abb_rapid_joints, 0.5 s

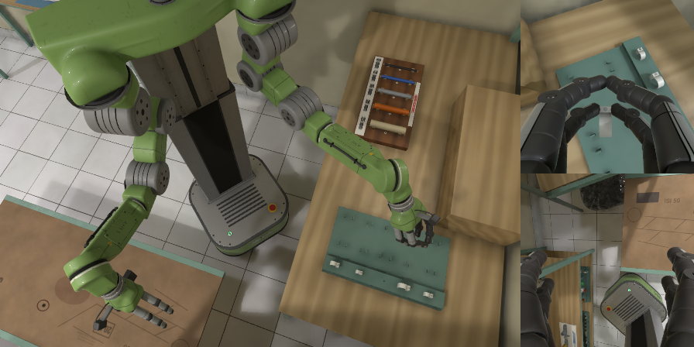R joints 40 -30 79 74 138 139 -129, 420 -422 137, 30 -2 -95, -72 -66 -21, 126, tips 18 -74 147, 18 74 147, -18 74 147, -18 -74 147. L joints 10 -16 86 34 18 -75 116, 660 314 130, 62 16 -76, 26 -97 0, 0, tips 18 5 146, 18 -8 146, -18 -15 146, -18 12 147. Torso joints 734. Base. Camera 654 -120 1094, -38 16 -91, 52 85 -7
T_ROB_R: MoveAbsJ [39.7,-30.1,79.0,74.1,137.6,138.6,-128.9], vmax, fine, tool0;
T_ROB_R: g_MoveTo 126.1;
T_ROB_R: Set_thumb [18.4,-73.9,146.7];
T_ROB_R: Set_index [18.4,73.7,146.7];
T_ROB_R: Set_middle [-18.4,73.7,146.7];
T_ROB_R: Set_ring [-18.4,-73.7,146.7];
T_ROB_L: MoveAbsJ [10.2,-16.3,86.4,33.6,17.6,-74.8,116.2], vmax, fine, tool0;
T_ROB_L: g_MoveTo 0.0;
T_ROB_L: Set_thumb [18.4,5.0,145.8];
T_ROB_L: Set_index [18.4,-7.9,145.9];
T_ROB_L: Set_middle [-18.4,-15.0,146.4];
T_ROB_L: Set_ring [-18.4,11.5,147.1];
Set_torso [734.2];
Set_base [0.0,0.0,0.0];

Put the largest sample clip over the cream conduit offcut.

T_ROB_R: MoveAbsJ [39.7,-30.1,79.0,74.1,137.6,138.6,-128.8], vmax, fine, tool0;
T_ROB_R: Set_thumb [18.4,-73.8,146.7];
T_ROB_R: Set_index [18.4,73.6,146.7];
T_ROB_R: Set_middle [-18.4,73.6,146.7];
T_ROB_R: Set_ring [-18.4,-73.6,146.7];
T_ROB_L: MoveAbsJ [33.0,-24.8,91.5,38.0,50.6,-87.0,75.4], vmax, fine, tool0;
T_ROB_L: g_MoveTo 0.2;
T_ROB_L: Set_thumb [18.4,1.9,144.6];
T_ROB_L: Set_index [18.4,-4.1,144.4];
T_ROB_L: Set_middle [-18.4,-9.0,144.4];
T_ROB_L: Set_ring [-18.4,5.5,144.9];
Set_base [0.2,0.0,0.0];
